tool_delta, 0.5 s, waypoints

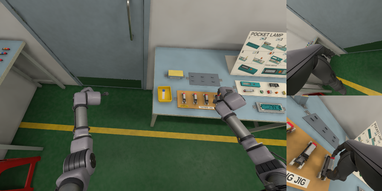R 513 780 343, 26 97 -1, 18 -4 98, 30, tips 15 14 125, 23 75 126, 5 45 67, -12 41 59, -27 39 54. L -356 811 357, -20 98 -3, 60 10 -79, 96, tips 15 12 123, 26 -105 124, 5 -106 125, -16 -106 122, -40 -102 103. Base. Camera 1644, 0 91 42, 100 0 0

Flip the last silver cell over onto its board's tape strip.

R508499498495456500485t501506500i500494499m500500500r500500500l500500500 L500500500 B500500500
